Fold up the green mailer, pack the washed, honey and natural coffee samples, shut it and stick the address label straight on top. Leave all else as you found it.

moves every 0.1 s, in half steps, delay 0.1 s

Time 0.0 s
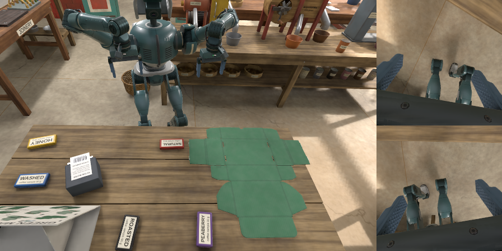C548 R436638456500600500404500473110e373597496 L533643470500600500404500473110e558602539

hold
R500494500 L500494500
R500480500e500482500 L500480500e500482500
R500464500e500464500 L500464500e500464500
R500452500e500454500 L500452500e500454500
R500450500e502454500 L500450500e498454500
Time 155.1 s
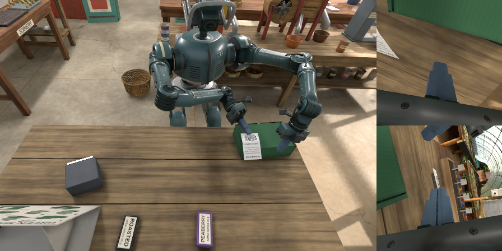C548 R575665395544529415503405469000e486630409 L608674381481597484597521512000e635618463

B485535502
B484536502
B484536502
B485534502
B486531502
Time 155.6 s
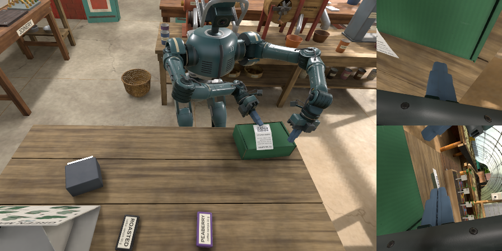C548 R592665409544529415503405469000e503630421 L624674395481597484597521512000e651618477

B488527502
B490523502
B493517501
B496510501
hold
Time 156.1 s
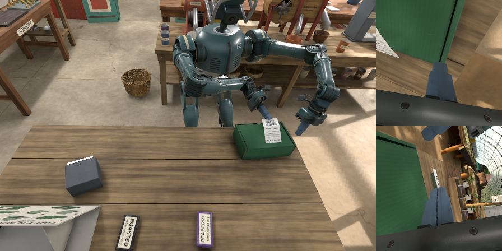C548 R601665417545529415504405469000e512630429 L634674403481597483597521513000e661618485

hold
R500502500
R498514502
R499530506500498500500
R498544511
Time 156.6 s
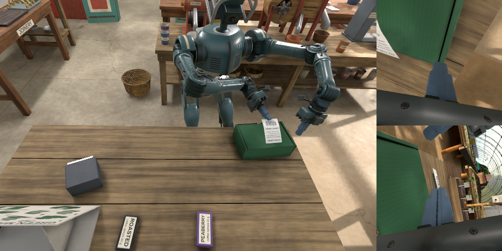C548 R601668417545529416504405469000e513632429 L634674403482597484597521513000e661618485

R498552513500498500500
R498550513
R500542510
R499534508e509516503
R499528506e509510503
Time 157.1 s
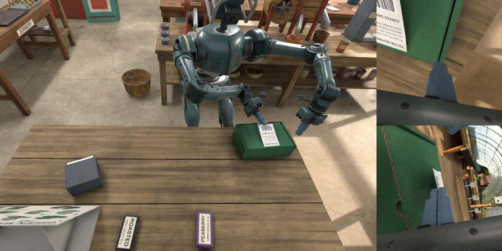C548 R601680420546529416504405469000e515639429 L634674403482597484597521513000e661618485

hold
R500506502
hold
R500500500
hold
hold
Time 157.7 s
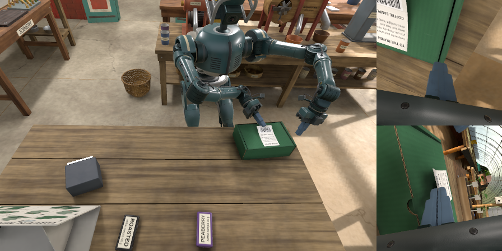C548 R601682420546529416504405469000e515640429 L634674403482597484597521513000e661618485

hold
R502500502
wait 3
R497500505 L484502499
R493500509 L461506498
R490500512 L426512496
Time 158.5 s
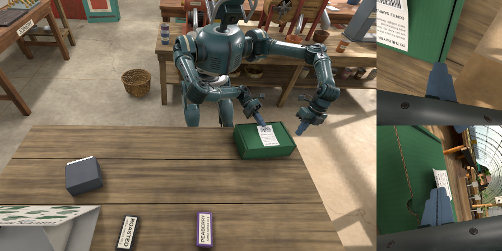C548 R601682421546529416504405469000e516640429 L632675402482597483597521513000e660618484

R490500510 L400518495
R493500507 L388526495
L396532495
R500500500 L426534496
L459534495
